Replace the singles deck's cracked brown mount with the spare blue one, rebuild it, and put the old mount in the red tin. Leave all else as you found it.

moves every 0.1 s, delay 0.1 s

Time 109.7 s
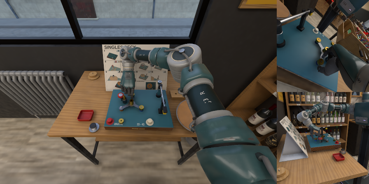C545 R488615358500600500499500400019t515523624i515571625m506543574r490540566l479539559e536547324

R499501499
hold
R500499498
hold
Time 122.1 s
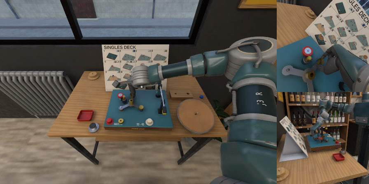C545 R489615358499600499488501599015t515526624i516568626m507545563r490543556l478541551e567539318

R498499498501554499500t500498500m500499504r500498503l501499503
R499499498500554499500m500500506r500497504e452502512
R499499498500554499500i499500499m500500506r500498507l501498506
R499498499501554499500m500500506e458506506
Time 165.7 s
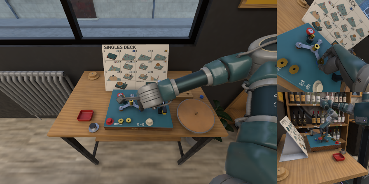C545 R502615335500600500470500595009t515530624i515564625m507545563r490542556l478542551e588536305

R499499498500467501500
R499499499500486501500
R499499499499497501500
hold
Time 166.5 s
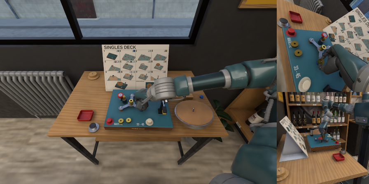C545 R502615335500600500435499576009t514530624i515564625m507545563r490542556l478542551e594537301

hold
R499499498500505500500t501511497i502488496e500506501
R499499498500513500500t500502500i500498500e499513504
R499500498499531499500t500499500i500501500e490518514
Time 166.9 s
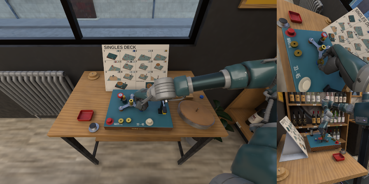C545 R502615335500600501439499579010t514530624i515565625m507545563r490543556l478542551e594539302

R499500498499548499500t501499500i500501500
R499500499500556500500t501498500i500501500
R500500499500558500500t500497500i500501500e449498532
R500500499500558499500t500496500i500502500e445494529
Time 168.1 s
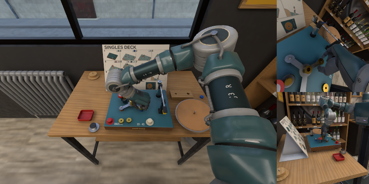C545 R502615334499600500599501490018t515524624i515570625m507543572r490540564l478539557e549535322

R499500499500556500500m500500502
R499500499500556500500r500500501
R499500499500556500500e520509498
R499500499500555500500
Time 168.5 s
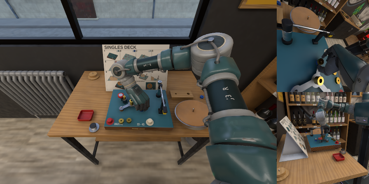C545 R502615334500600500559500419018t515524624i515570625m507543574r490540566l479539559e554540322

R500499499500555500500
R500499499500556501500
R500500499501552501500
R500500499500533500500
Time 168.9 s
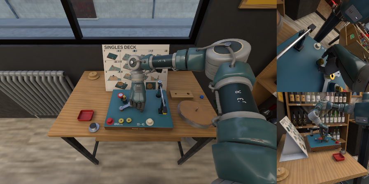C545 R502615335500600500481500402018t515524624i515570625m507543574r490540566l479539559e569542318

R499499499500512500500
hold
hold
hold
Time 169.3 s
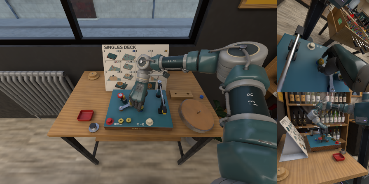C545 R501615335500600500463500407018t515524624i515570625m507543574r490540566l479539559e571542317

hold
hold
Rt500503500i500496500
Rt500504500i500495500
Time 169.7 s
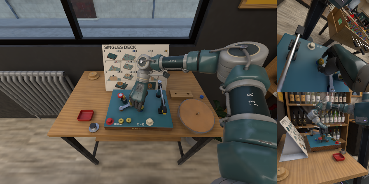C545 R501615335500600500463500407018t515524624i515570625m507543574r490540566l479539559e571542317

Ri500495500
Rt500503501i500496500
Rt500503501i500499500
Rt500499500i500497499
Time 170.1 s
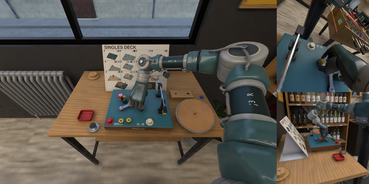C545 R501615335500600500463500407012t515528625i515566626m507543574r490540566l479539559e571542317

Rt500505498i501492498m500501499r500500499
Rt501510496i502487496m500500497r500500497l500500498
R500500499500494500500t501513496i502485495l501500497
R500499499500475500500i502486496m500500497r500500497
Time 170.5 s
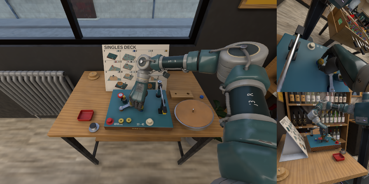C545 R501615335500600500464500407010t515529624i515564625m507543572r490540564l479539558e570542318

R499499498500457500500i502486496m500500497r500500497l501501497
R499499498500449500500m500500497r500500497
R499499498500448500500m500500497r500500497l500500498
R500499498500448499500m500500497r500501497l500500498
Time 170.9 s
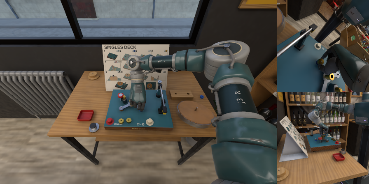C545 R502615334499600500524500403009t516529624i515564625m507543569r490540561l479540555e558542322

R500498498500448499500e475492504
R500498499500448499500m500500497r500501498l500501498
R500499499500448500500
R500499499500448500500
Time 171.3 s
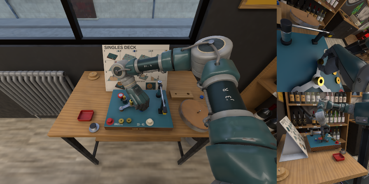C545 R502615334500600500585500447009t516529624i515564625m507544565r490541558l479540552e550540323

R500498499500449500500t500512497m499501498r499501499l500501499e499487497
R500498499500449500500
R500499499500448500500
R499499499500448500500r500501499l500501499
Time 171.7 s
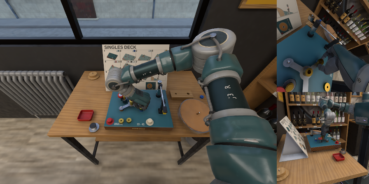C545 R502615334499600500598501521010t516529624i515563625m506544563r490542557l478541551e553534321

R499498499500449500500e522488492
R499499499500449500500
R499499499500448500500
R499499499500448500500
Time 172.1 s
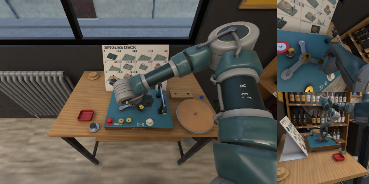C545 R502615335500600499556501583010t516529624i515564625m506545563r490542556l478542550e564531317

R499499499500448501500e553512479
R499499498500448501500e561524474
R499499498500449501500
R499500499500450501500
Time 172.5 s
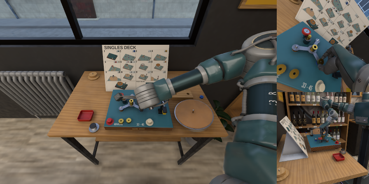C545 R502615335500600499483501598010t516530624i515564625m506545563r490542556l478542550e586537307

R499499499500455501500
R499499499500472501500
hold
hold
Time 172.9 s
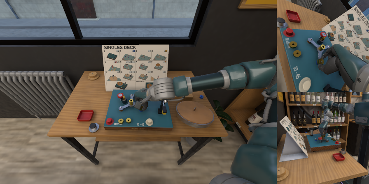C545 R502615335500600500435500576010t516529624i515564625m506545563r490542556l478542550e594538301

hold
hold
hold
hold
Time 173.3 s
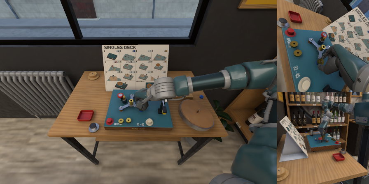C545 R502615335500600500436500577010t516529624i515564625m506545563r490542556l478542550e594538301

R499499499500505500500t500506499i501492498e503508500
R499499498500512500500t501500500i500499500e500515503
R500500498500529499500t500499500i500501500e492518512
R500500498500546499500t501499500i500502500
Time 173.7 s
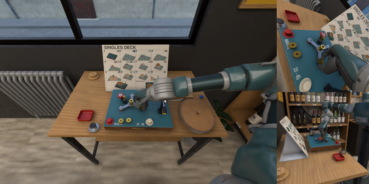C545 R502615335500600500446500584011t515528624i515565626m506545563r490542556l478542550e593543303

R499500498501555500500t500498500i500501500
R499499499501557499500t500497500i500502500e449498533
R499499499500557499500i500503500e445492529
R499499498500557499500m500500501
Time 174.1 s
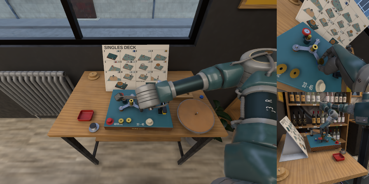C545 R502615335499600499522501598015t515526624i515568626m506545563r490542556l478542550e574543316

R499499498500557498500t500499500m500499505r500498503l500499501e449490518
R500500498500557498500t500499500m500500506r500498506l501498505e450477511
R499499499501556498500t500499500m500500506r500499505l501497505e456476506
R499498499501557499500t500499500m500500502r500500503l501499506e468489504
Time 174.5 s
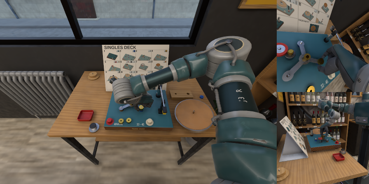C545 R502615334499600500587501550017t515525624i515570626m506544568r490540560l478540554e554536321

R499498500500557499500m500500502r500500502
R500499500500556500500m500500502r500500502l500500503e492508503
R499500499500556500500r500500502
R499500499500556500500m500500502r500500502
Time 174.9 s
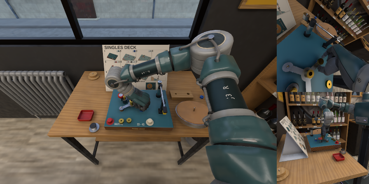C545 R502615334499600500595501469018t515524624i515571626m506544571r490540563l478539558e550538322

R499500499500556500500m500500502r500500502l501500501
R500500500500556500500m500500502r500500502
R499500500500556500500m500500502e524506496
R499500500501555500500m500500502e532508493
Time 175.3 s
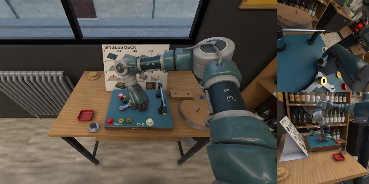C545 R502615334500600500541500409018t515524624i515571626m506543573r490540566l479539560e557542322

R500499500501555500500
R500500499500552501500
R500500499500533501500
hold
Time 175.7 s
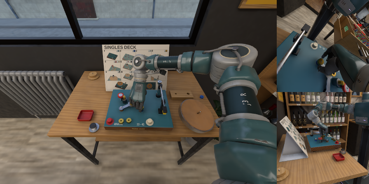C545 R501615335500600499467499406018t515524624i515571626m506543574r490540566l479539560e571544317

R498500499501502500500
hold
hold
hold
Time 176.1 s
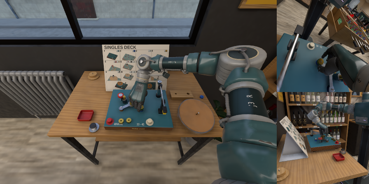C545 R501615335500600500462500407018t515524624i515571626m506543574r490540566l479539560e572544317

hold
hold
Rt500503500i500495499
Rt500504500i500493499
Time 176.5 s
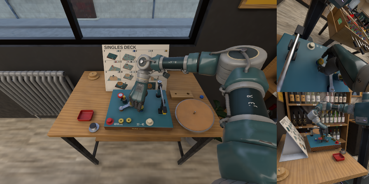C545 R501615335500600500462500407018t515524624i515570626m506543574r490540566l479539560e572544317

Ri500494500
Rt500504500
Rt500499500i500499500
Rt501505499i501495498m500500499r500500499l500500499
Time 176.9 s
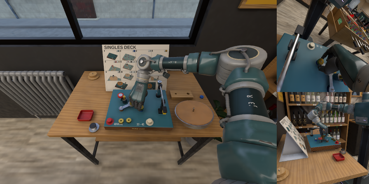C545 R501615335500600500463500407011t515528624i515565626m506543574r490540566l479539560e572544317

Rt501510497i502489496m500500497r500500497l500500497
Rt501513497i502487496
R500499499500495500500t501512497m500500497r500500497l501500497
R500499498500476500500t501512497i502487497m500500497r500500497l501501498
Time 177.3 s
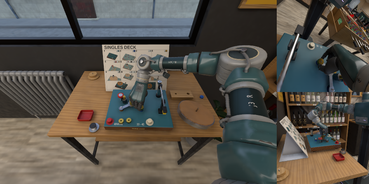C545 R501615335500600500463500407009t515529624i516564625m506543572r490540563l479539557e571545317

R499499498500458500500i502487496m500500497l501501498e467497512
R499499498500450499500m500500497r500500497l500500498
R500499498500448499500m500500497l500500498
R500499499500448500500m500500497r500501497l500500498
